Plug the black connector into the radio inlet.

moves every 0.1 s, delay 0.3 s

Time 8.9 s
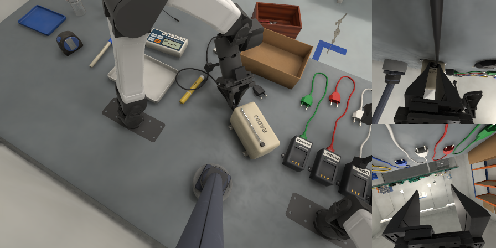C566 R622618313536535586408498540075 L534640327532565431593494537019

L503497491498501499500
L503495488496502498500
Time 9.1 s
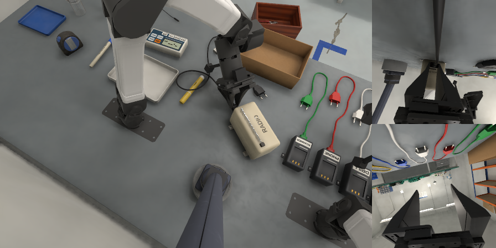C566 R622618313536535586408498540075 L534640326532565431592494538019

L503493485495502497500
L504491481493503497500
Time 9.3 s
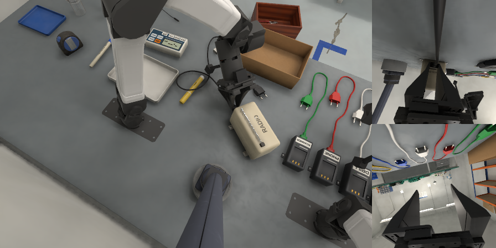C566 R622618313536535586408498540075 L535640325532565431593494537019

L505489477491504496500
L505489477
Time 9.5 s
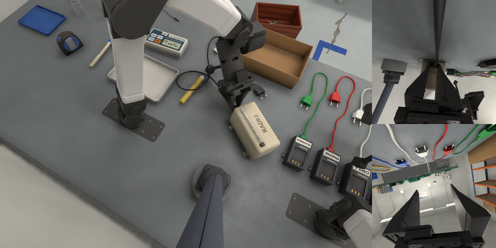C566 R622618313536535586408498540075 L535640325532565431593494537019

hold
hold
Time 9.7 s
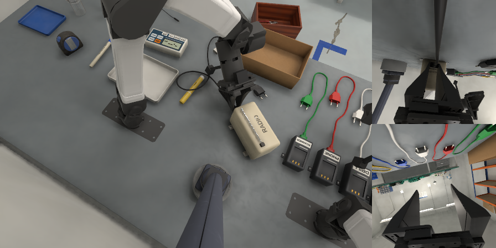C566 R622618313536535586408498540075 L535640325532565431593493537019

L506481465485506494500
L509473452479508491500
L510463440473511489500
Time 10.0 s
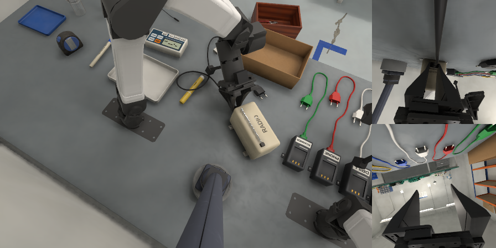C566 R622618313536535586408498540075 L535640324532565431593494537019

L509455430467513487500
L509447420461516485500
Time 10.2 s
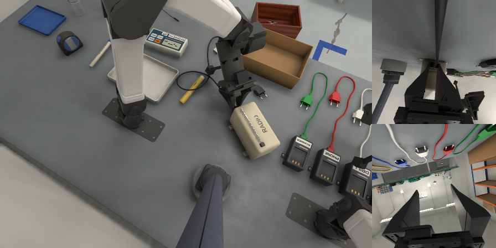C566 R622618313536535586408498540075 L535640324532564431593493537019

L508440412456518484500
L507436408454520483500
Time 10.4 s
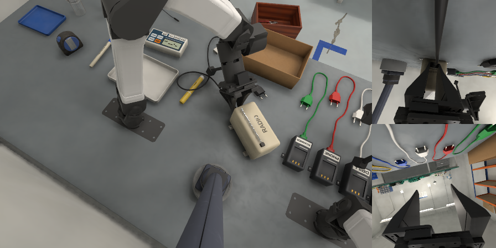C566 R622618313536535586408498540075 L536639323533564430593493537019

L505434409453520484500
L503434409453521484500
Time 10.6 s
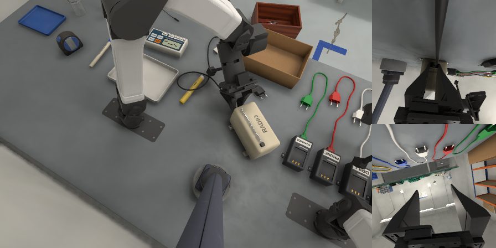C566 R622618313536535586408498540075 L537639322534563430592492537019

L502436411455521485500
L502448426463517487500
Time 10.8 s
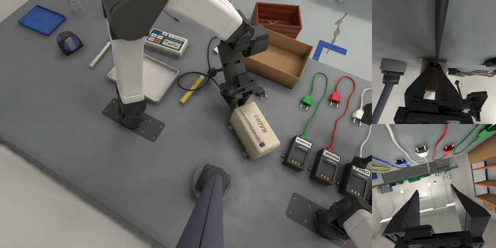C566 R622618313536535586408498540075 L538639321534562430592491538019

L502461442472513490500
L501473459481509493500
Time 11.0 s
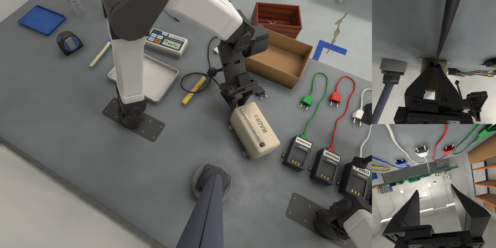C566 R622618313536535586408498540075 L538639321534562430592492538019

L499485476489505497500
L496495493497501501500
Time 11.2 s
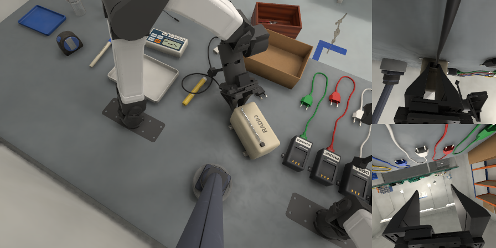C566 R622618313536535586408498540075 L538639322534563430593492537019

L493503508504498503500
L492506515508496504500
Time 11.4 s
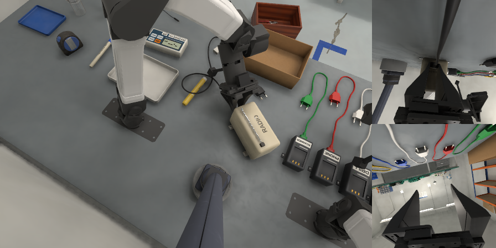C566 R622618313536535586408498540075 L537639322533564431593492536019

L493507518509495504500
L497504508504498503500
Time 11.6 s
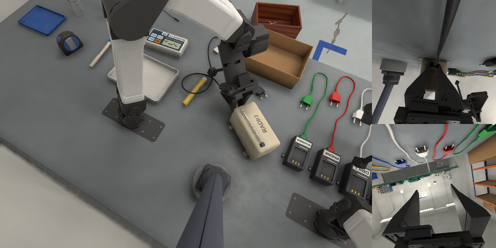C566 R622618313536535586408498540075 L536640322532565431593493536019

L499500500500500501500
L500499498499500500500
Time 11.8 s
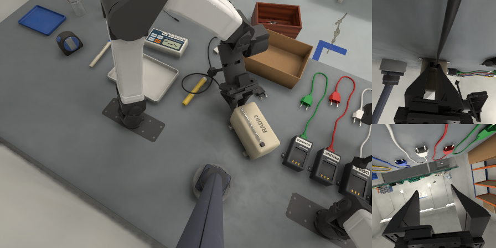C566 R622618313536535586408498540075 L536640323532566432593493537019

L500499498
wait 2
L500499500500500500531
hold
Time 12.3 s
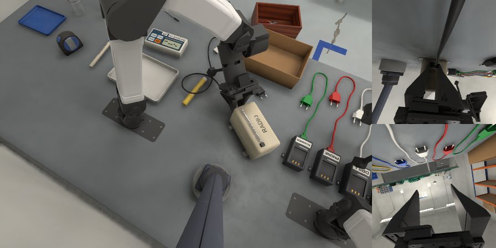C566 R622618313536535586408498540075 L536640322532565432593493537019

hold
L500499499
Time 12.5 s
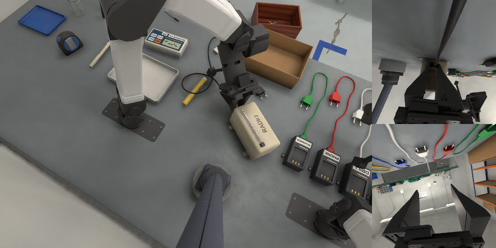C566 R622618313536535586408498540075 L536640323532565432592493538019

L499498500
L495493502499501501500
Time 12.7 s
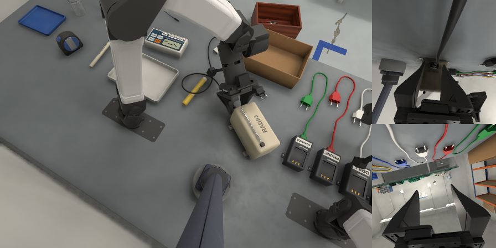C566 R622618313536535586408498540075 L536640323532565432593493537050

L490487503499502502500
L487478509499502502500
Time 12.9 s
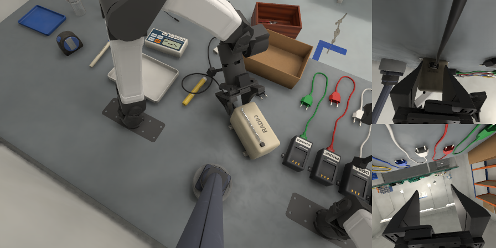C566 R622618313536535586408498540075 L536640323532565432592493538050

L486472515
L488468521
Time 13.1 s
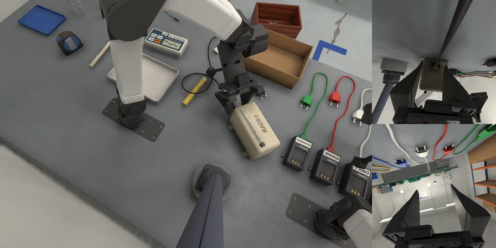C566 R622618313536535586408498540075 L534638323530566431593495536050

L490467524
L495471524501499499500
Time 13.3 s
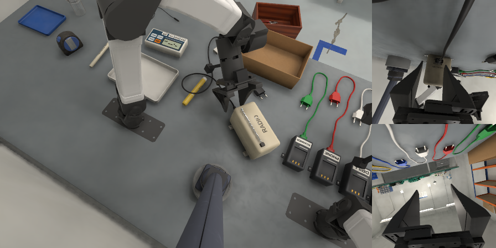C566 R622618313536535586408498540075 L532634325529566430593497535050

L499477522501498499500
L502485517502498498500
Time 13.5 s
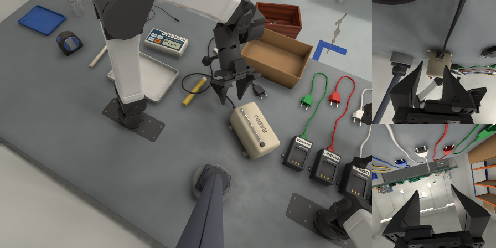C566 R622618313536535586408498540075 L529629329529566430593497535050

L503492512501498498500
L503497507501498499500
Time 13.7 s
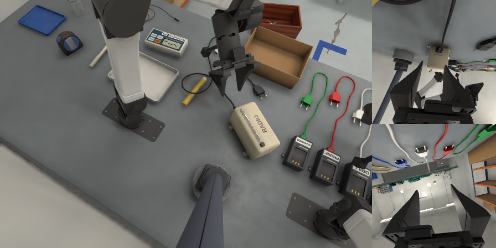C566 R622618313536535586408498540075 L529624333530566431593496536050

hold
hold
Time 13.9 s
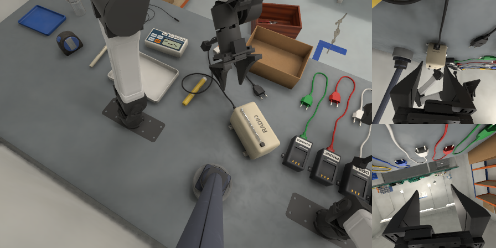C566 R622618313536535586408498540075 L530623335531566432593494537050

hold
hold
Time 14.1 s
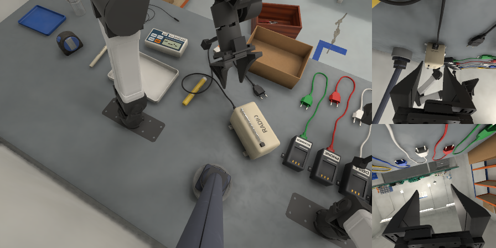C566 R622618313536535586408498540075 L530623335532566432592494538050

hold
hold
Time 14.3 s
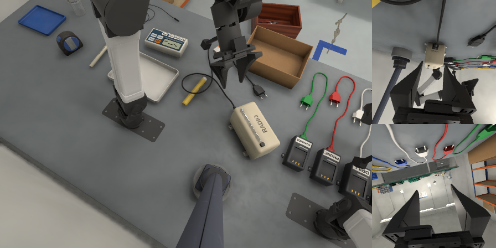C566 R622618313536535586408498540075 L530623335532566432592494538050

hold
hold
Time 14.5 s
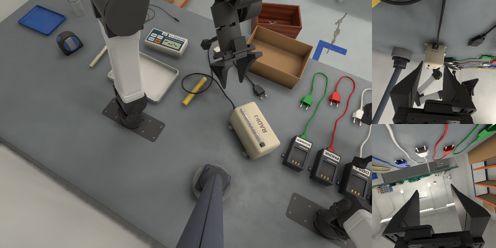C566 R622618313536535586408498540075 L530623335532566432592494538050

hold
hold
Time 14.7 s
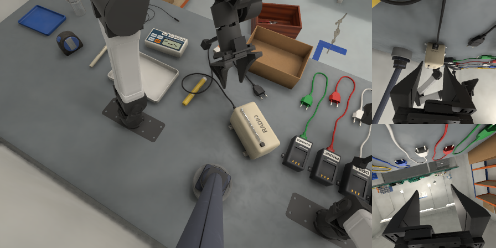C566 R622618313536535586408498540075 L530623335532566432592494538050

hold
hold
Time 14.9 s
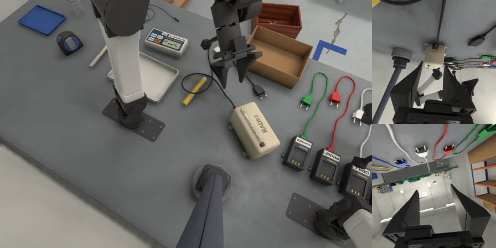C566 R622618313536535586408498540075 L530623335532566432592494538050

done
